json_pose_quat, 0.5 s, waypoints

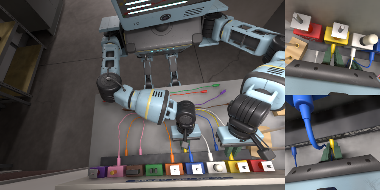R 644 50 46, 51 1 -86, 0 -100 -1, 12. L 680 187 166, 49 1 -87, -1 -100 -1, 12. Base. Camera 675 -50 734, -41 -10 -91, 5 99 -14
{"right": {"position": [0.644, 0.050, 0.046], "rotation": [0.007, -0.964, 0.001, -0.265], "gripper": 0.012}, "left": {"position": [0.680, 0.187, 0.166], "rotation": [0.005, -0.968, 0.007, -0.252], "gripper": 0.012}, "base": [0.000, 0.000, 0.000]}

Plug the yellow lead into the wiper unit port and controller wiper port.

{"right": {"position": [0.643, 0.050, 0.047], "rotation": [0.007, -0.964, 0.001, -0.266], "gripper": 0.027}, "left": {"position": [0.679, 0.187, 0.166], "rotation": [0.004, -0.967, 0.007, -0.254], "gripper": 0.027}, "base": [-0.001, 0.000, 0.000]}
